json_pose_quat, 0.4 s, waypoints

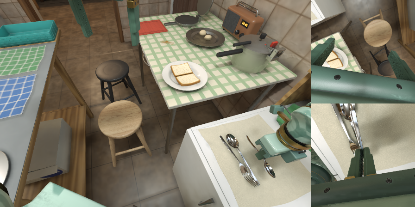R 439 -248 90, -1 -1 -100, 50 -87 0, 5. L 458 220 392, 0 0 -100, 0 100 0, 110. Base. Head 19 52. Camera 192 24 545, 58 20 -79, 32 -95 0
{"right": {"position": [0.439, -0.248, 0.090], "rotation": [0.003, 0.966, 0.258, -0.005], "gripper": 0.005}, "left": {"position": [0.458, 0.220, 0.392], "rotation": [0.000, 0.001, -1.000, 0.000], "gripper": 0.110}, "base": [0.000, 0.000, 0.000], "head": [0.324, 0.905]}

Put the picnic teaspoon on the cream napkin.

{"right": {"position": [0.443, -0.222, 0.046], "rotation": [0.001, 0.966, 0.258, -0.003], "gripper": 0.004}}
